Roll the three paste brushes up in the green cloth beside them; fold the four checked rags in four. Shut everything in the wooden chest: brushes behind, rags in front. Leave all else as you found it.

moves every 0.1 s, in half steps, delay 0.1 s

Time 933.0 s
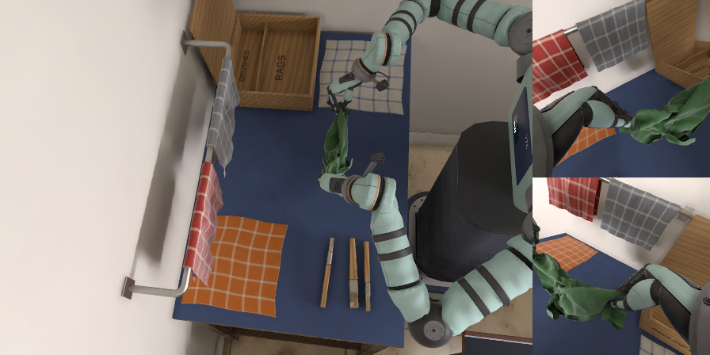C566 R522784419495591458401500512000t512532606i519541605m503541606e589768493 L515784370506590542599500487000t513464606i519460605m507457607e562766281

R503498510 L501498490
R503498508 L501498490
R503496508 L501496492
R503496506 L503496494
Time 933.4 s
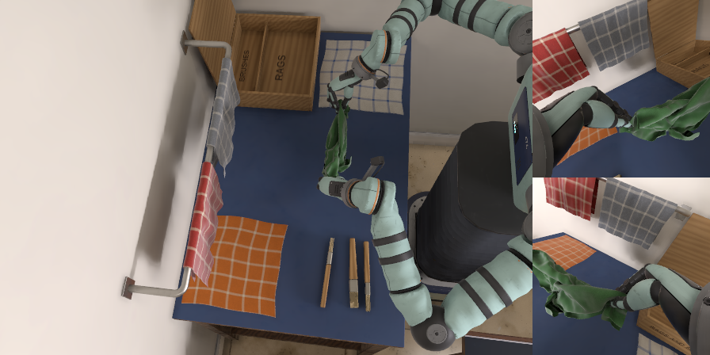C566 R522784421495591458401500513000t512532606i519541605m503541606e590768494 L515784367506591542599500487000t513464606i519460605m507457607e563766279

R502496504
L502498498
hold
hold
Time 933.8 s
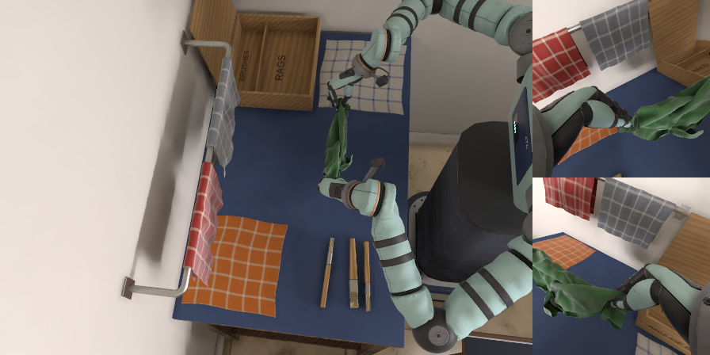C566 R522784422495590458401500513000t512532606i519541605m503541606e591768494 L515784367506590542599500487000t513464606i519460605m507457607e563766279

R504498501 L501496496
R505498505 L501496494
R503496508 L501496494
R503496506 L501496494
